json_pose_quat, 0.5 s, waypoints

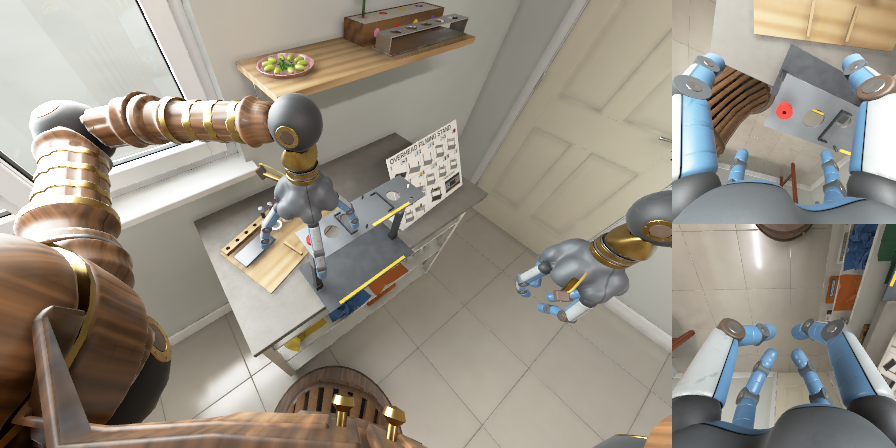R 426 -410 249, 0 0 -100, 100 2 0, 38, tips 0 -29 179, 28 0 179, 0 29 178, -28 0 179. L 434 145 324, 0 0 -100, 88 47 0, 195, tips 0 109 179, 110 0 178, 0 -109 179, -111 0 178. Base. Camera 109 14 805, 60 13 -79, 21 -98 0
{"right": {"position": [0.426, -0.410, 0.249], "rotation": [0.001, 0.700, 0.714, 0.000], "gripper": 0.038, "thumb": [0.000, -0.029, 0.179], "index": [0.028, 0.000, 0.179], "middle": [0.000, 0.029, 0.178], "ring": [-0.028, 0.000, 0.179]}, "left": {"position": [0.434, 0.145, 0.324], "rotation": [0.001, -0.516, -0.856, 0.001], "gripper": 0.195, "thumb": [0.000, 0.109, 0.179], "index": [0.110, 0.000, 0.178], "middle": [0.000, -0.109, 0.179], "ring": [-0.111, 0.000, 0.178]}, "base": [0.000, 0.000, 0.000]}

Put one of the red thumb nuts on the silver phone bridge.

{"right": {"index": [0.029, 0.000, 0.178], "middle": [0.000, 0.028, 0.178], "ring": [-0.028, 0.000, 0.178]}, "left": {"rotation": [0.001, -0.400, -0.916, 0.001], "gripper": 0.186, "thumb": [0.000, 0.100, 0.179], "index": [0.100, 0.000, 0.178], "middle": [0.000, -0.101, 0.178], "ring": [-0.101, 0.000, 0.179]}}
